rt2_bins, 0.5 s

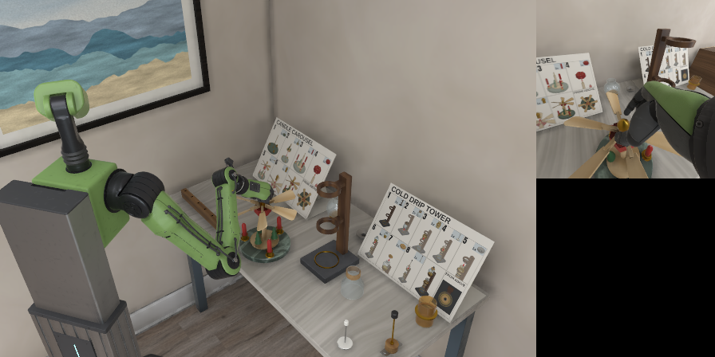R 512 -352 979, 51 13 -85, 25 -97 0, 23, tips 15 20 124, 15 73 125, 6 43 74, -10 40 66. Base. Camera -883 -890 2052, 78 29 -55, 32 -95 -4

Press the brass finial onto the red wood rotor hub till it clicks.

0 128 128 123 128 128 129 209 128 132 128 128 125 128 128 128 128 128 128 128 128 128 128
